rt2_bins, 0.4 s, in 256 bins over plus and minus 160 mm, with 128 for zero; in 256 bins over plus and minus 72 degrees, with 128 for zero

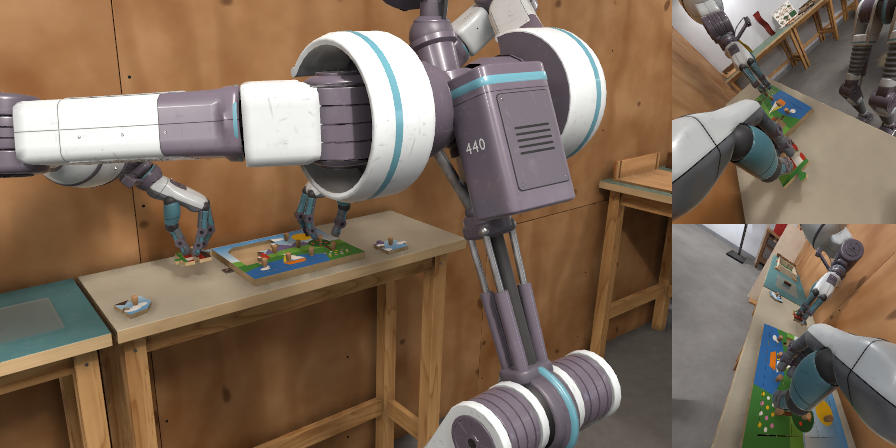R 530 -55 81, 1 4 -100, 29 96 4, 34, tips 21 30 153, 33 85 155, 9 85 155. L 622 241 74, -1 -3 -100, 28 96 -3, 1, tips 21 -45 153, 34 -65 155, 9 -68 154. Base. Camera -664 704 552, 79 -53 -31, -56 -83 -1

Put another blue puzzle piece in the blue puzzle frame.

0 127 111 128 128 128 137 182 128 128 128 128 128 128 128 128 128 128 124 136 127 128 134 255 127 129 128 128 128 128 128 128 128 128 128 128
